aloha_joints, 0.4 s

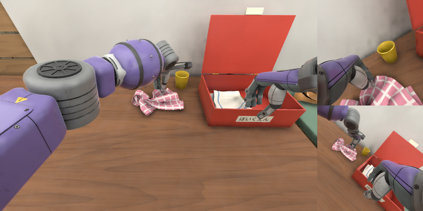R joints 145 78 -106 128 -108 64 -135, 482 -259 158, 0 0 -100, 98 18 0, 28, tips 15 26 124, 21 68 125, 4 68 125, -13 69 121. L joints 117 -2 -97 39 59 -60 60, 730 -16 42, 0 0 -100, -99 -13 0, 0, tips 15 -38 125, 20 -50 126, 3 -49 126, -12 -47 122. Torso joints 328. Base. Head 0 43. Camera 196 0 434, 73 0 -68, 0 -100 0
[2.049, -0.038, -1.688, 0.684, 1.035, -1.040, 1.055, 0.00, 0.015, -0.038, 0.125, 0.020, -0.050, 0.126, 0.003, -0.049, 0.126, -0.012, -0.047, 0.122, 2.532, 1.359, -1.848, 2.231, -1.890, 1.111, -2.356, 0.29, 0.015, 0.026, 0.124, 0.021, 0.068, 0.125, 0.004, 0.068, 0.125, -0.013, 0.069, 0.121, 0.328, 0.000, 0.000, 0.000, 0.002, 0.750]

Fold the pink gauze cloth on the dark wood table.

[2.090, 0.010, -1.666, 0.783, 1.040, -1.086, 1.055, 0.00, 0.016, -0.054, 0.119, 0.020, -0.040, 0.122, 0.004, -0.045, 0.124, -0.012, -0.047, 0.122, 2.532, 1.359, -1.848, 2.232, -1.890, 1.111, -2.356, 0.29, 0.015, 0.026, 0.125, 0.021, 0.068, 0.125, 0.004, 0.069, 0.125, -0.013, 0.069, 0.121, 0.328, 0.000, 0.000, 0.000, 0.003, 0.751]
